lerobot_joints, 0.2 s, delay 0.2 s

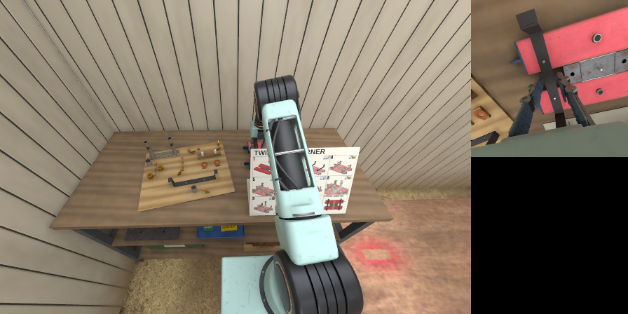R joints -7 60 -13 71 15 51 -8, 645 -9 47, 0 0 -100, -2 -100 0, 35. Torso joints 444. Base. Head -2 48. Camera -2 132 728, 66 -2 -75, -3 -100 0
{"j1.pos": -6.6, "j2.pos": 59.7, "j3.pos": -13.2, "j4.pos": 71.0, "j5.pos": 14.9, "j6.pos": 51.0, "j7.pos": -8.4, "grip.pos": 26, "t1.pos": 444.1, "forward.pos": 0.0, "left.pos": 0.0, "turn_left.pos": 0.0, "pan.pos": -1.9, "tilt.pos": 48.4}

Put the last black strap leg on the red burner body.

{"j1.pos": -6.8, "j2.pos": 58.0, "j3.pos": -13.2, "j4.pos": 71.7, "j5.pos": 14.5, "j6.pos": 52.0, "j7.pos": -8.6, "grip.pos": 26, "t1.pos": 444.2, "forward.pos": 0.1, "left.pos": -0.1, "turn_left.pos": 0.0, "pan.pos": -1.9, "tilt.pos": 48.4}
